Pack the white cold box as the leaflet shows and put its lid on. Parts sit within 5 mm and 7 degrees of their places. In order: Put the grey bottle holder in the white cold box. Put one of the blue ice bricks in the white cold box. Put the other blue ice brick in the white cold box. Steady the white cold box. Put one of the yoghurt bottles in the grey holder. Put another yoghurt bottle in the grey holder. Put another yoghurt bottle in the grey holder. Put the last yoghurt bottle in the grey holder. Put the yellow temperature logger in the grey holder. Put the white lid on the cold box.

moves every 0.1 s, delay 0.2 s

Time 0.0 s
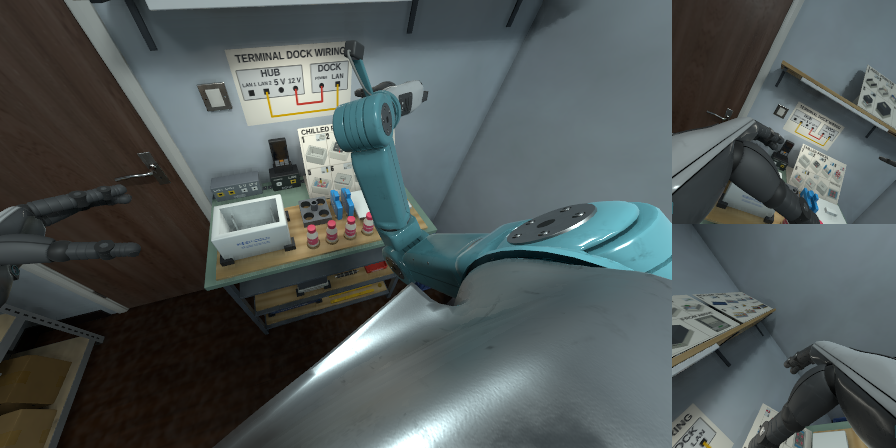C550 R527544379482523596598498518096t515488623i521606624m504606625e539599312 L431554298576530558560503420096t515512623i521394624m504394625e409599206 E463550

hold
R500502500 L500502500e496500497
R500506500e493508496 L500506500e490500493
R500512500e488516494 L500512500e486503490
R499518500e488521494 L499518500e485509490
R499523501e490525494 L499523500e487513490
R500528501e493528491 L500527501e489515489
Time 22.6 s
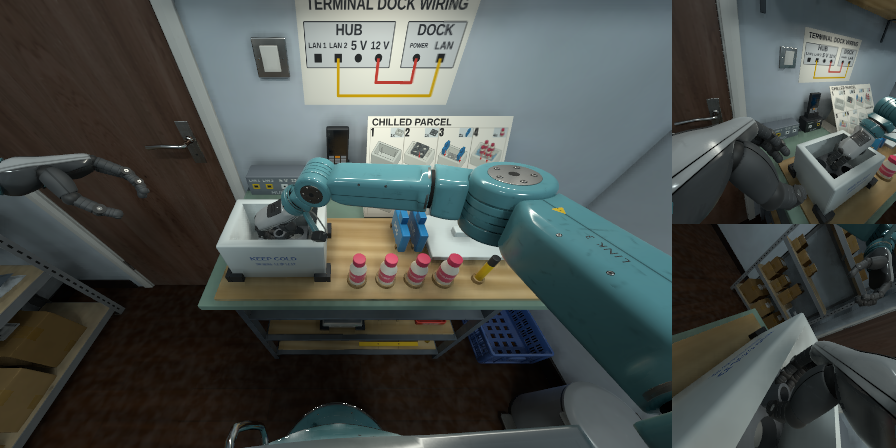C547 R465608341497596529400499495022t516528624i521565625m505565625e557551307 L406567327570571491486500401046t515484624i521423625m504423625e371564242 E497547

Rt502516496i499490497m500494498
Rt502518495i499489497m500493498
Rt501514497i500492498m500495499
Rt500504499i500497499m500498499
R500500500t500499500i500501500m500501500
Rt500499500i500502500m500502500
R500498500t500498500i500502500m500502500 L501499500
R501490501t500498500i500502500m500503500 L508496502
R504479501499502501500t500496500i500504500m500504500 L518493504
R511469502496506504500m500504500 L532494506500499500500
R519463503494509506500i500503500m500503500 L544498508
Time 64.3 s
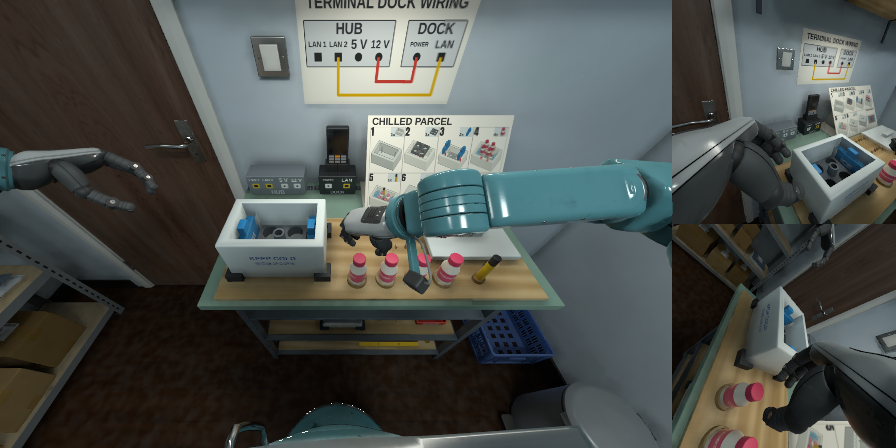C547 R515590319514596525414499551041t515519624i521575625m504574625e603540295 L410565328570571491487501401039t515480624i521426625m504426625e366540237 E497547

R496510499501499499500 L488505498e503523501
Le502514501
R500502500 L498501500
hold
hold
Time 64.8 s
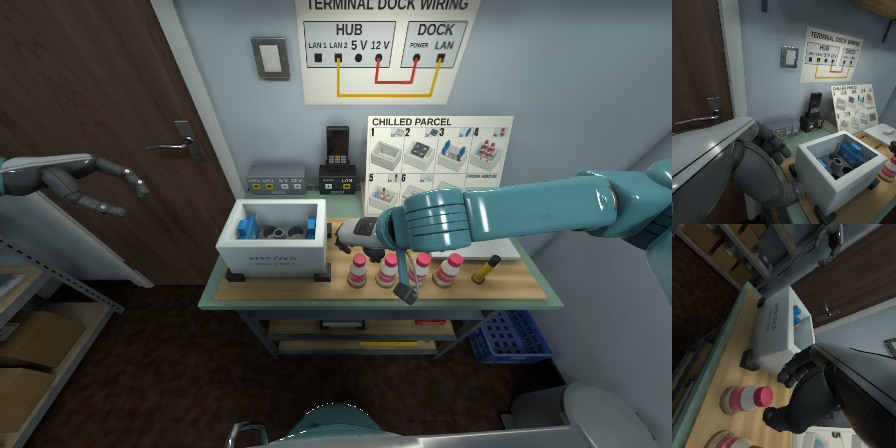C547 R513596319516595527413500549041t515519624i521575625m504574625e600543297 L405567327570571491487500401039t515480624i521426625m504426625e367550238 E497547

hold
R500509502
R500518503
R500520502
R500516501
R500509500
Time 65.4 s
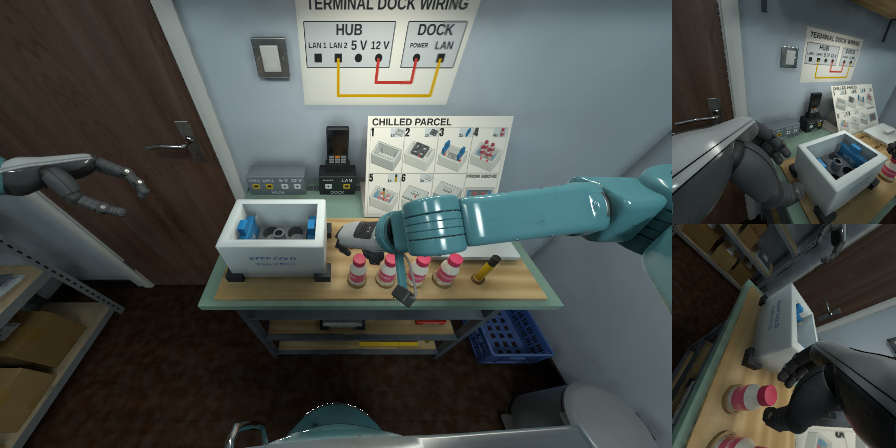C547 R513599319515595527413500549041t515519624i521575625m504574625e600546297 L405567327570571491487500401039t515480624i521426625m504426625e367550238 E497547

R500503500
hold
hold
Rt500502500i500498500m500497500
Rt500508500i500492500m500492500
Rt500511500i500489500m500488500
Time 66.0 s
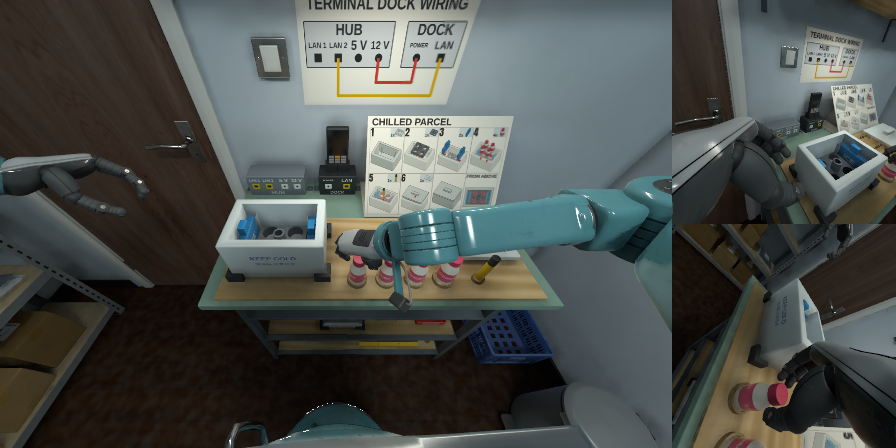C547 R513604320515595527413500549041t515519624i521575625m504574625e600549296 L405567327570571491487500401039t515480624i521426625m504426625e367550238 E497547

Rt500510500i500489500m500495500
Rt500502500i500496500m500495500
Ri500499499m500499499
Rt501508498i499496498m500496499
Rt502515496i499492498m500495498
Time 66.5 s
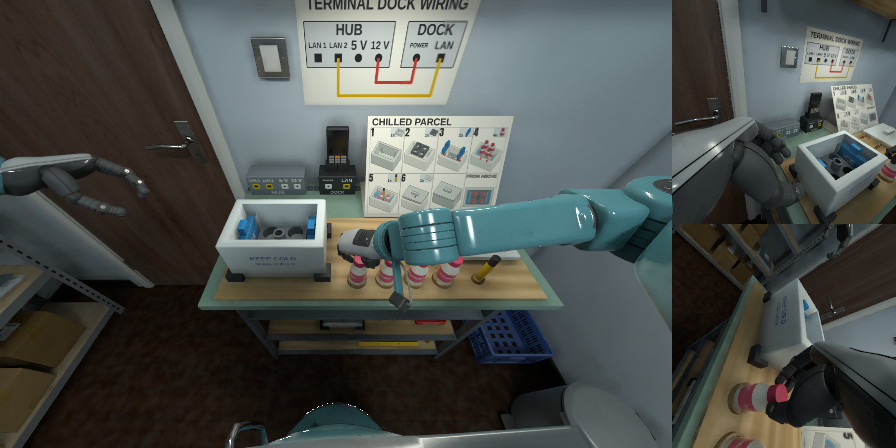C547 R513604320515595527413500549024t515526624i521565626m504565626e600549296 L405567327570571491487500401039t515480624i521426625m504426625e367550238 E497547

R500499500t502516495i499491497
R500492500t501516496i500490498m500493498
R500482500i500489497
R499469500
R498460501e499473503
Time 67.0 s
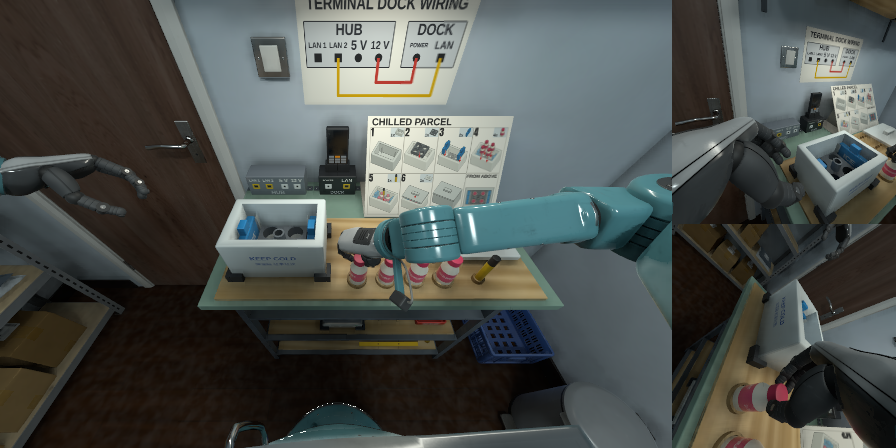C547 R513602320515595527413500549022t516528624i521565625m504564625e600548296 L405567327570571491487500401039t515480624i521426625m504426625e367550238 E497547

R494454503500498500500e498469503
R489452505500496500500e493470504
R481454509500495500500e485472507
R474459513500495500500
R466465517500494500500
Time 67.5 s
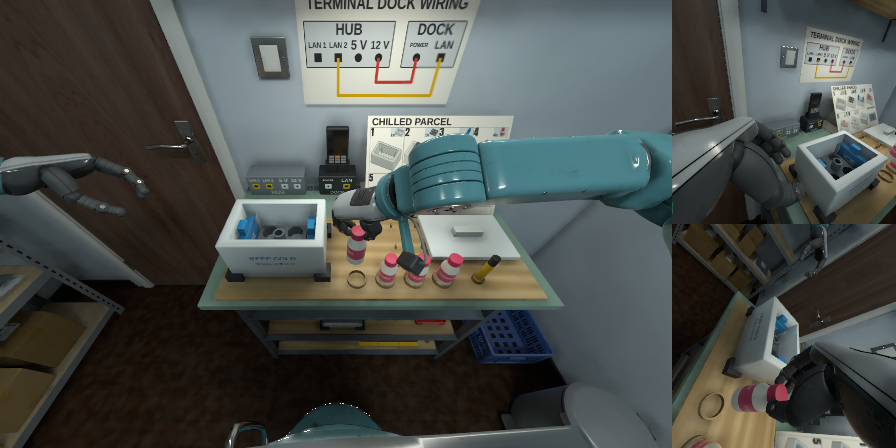C547 R510579321514595528411500546021t515528624i522564625m504564626e599534298 L405567327570571491487500401039t515480624i521426625m504426625e367550238 E497547

R461472519500494500500
R458479521500495500500
R457485522500495501500
R455490523501495501500
R455496523501495500500e455497506
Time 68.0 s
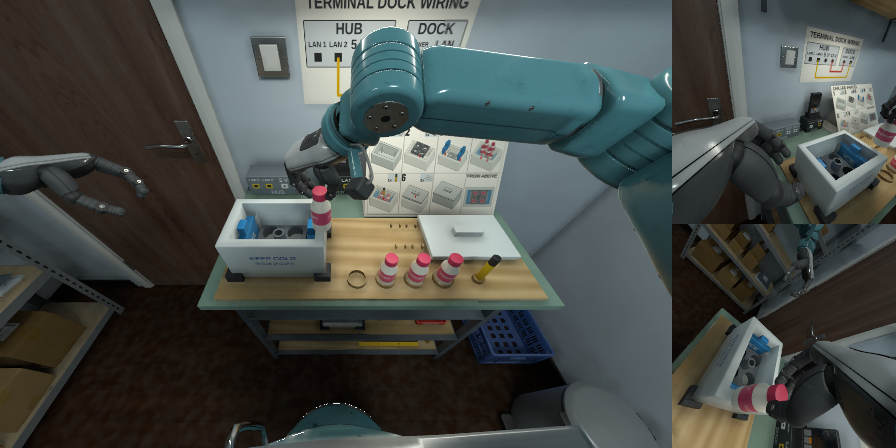C547 R490563331512595528407501537021t515528624i522564625m504564626e581525304 L405567327570571491487500401039t515480624i521426625m504426625e367550238 E497547

R454501523501494500500
R456504523501494501500
R461508521501495501500
R467511518501496501500
R475513513
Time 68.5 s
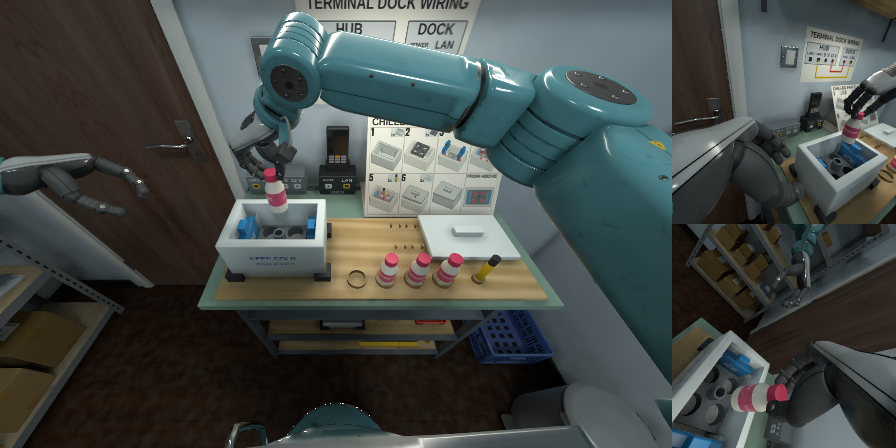C547 R466563343509595529404501527021t515528624i522564625m504564626e557525307 L405567327570571491487500401039t515480624i521426625m504426625e367550238 E497547

R484513508501499500500
R492509505
R497505502
hold
R501501500
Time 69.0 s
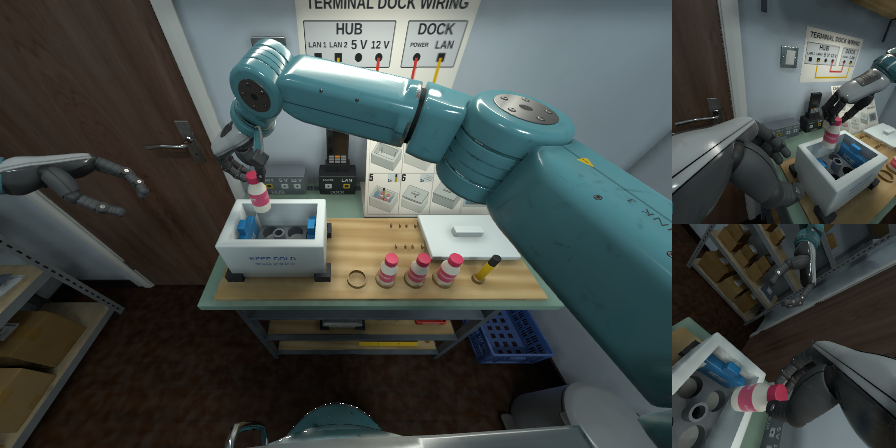C547 R456568348508595530403501524021t515528624i522564625m504564626e543530305 L405567327570571491487500401039t515480624i521426625m504426625e367550238 E497547

hold
R500500500
hold
hold
R499510500
R498521501499500499500
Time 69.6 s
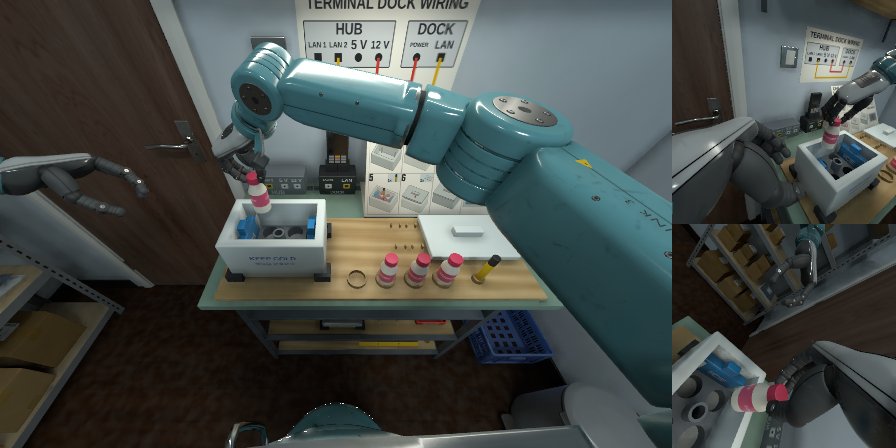C547 R456569348508595530403500524021t515528624i522564625m504564626e543530306 L405567327570571491487500401039t515480624i521426625m504426625e367550238 E497547

R499533501e498514501
R500539500e501517501
R500537499e502518501
R500531499t500516495e501516500
R500526500
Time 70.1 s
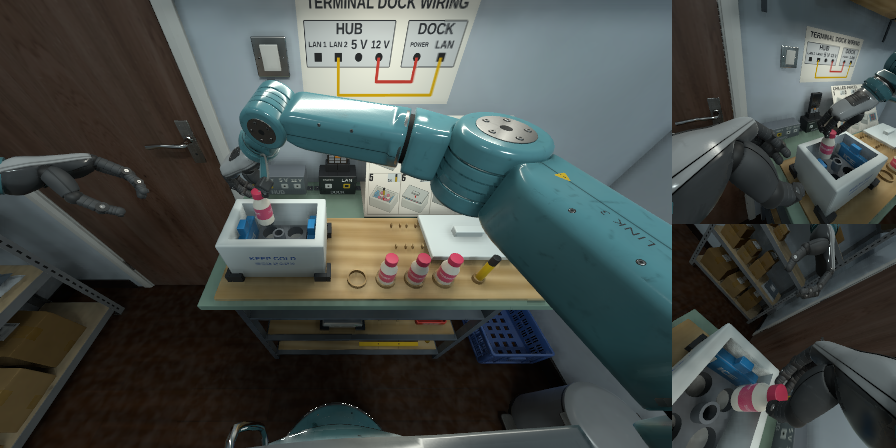C547 R456582348509595529403501524021t515528624i522564625m504564626e543536306 L405567327570571491487500401039t515480624i521426625m504426625e367550238 E497547

R500521500
R500520500
R500519500
R500512500
R500505499
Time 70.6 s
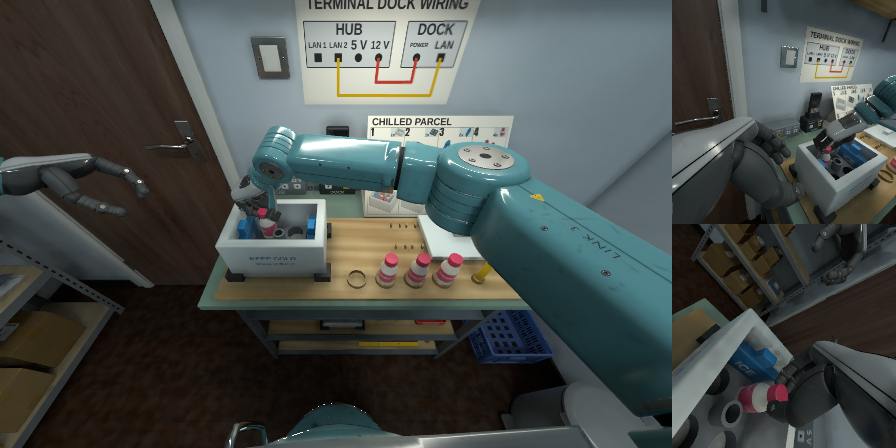C547 R456596348509595529403501524021t515528624i522564625m504564626e542544306 L405567327570571491487500401039t515480624i521426625m504426625e367550238 E497547

hold
R500501500
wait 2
Rt501512497i499493498m501495498
R500500500t500504499i500498499m500498499
Rt500499500i500501500m500501500
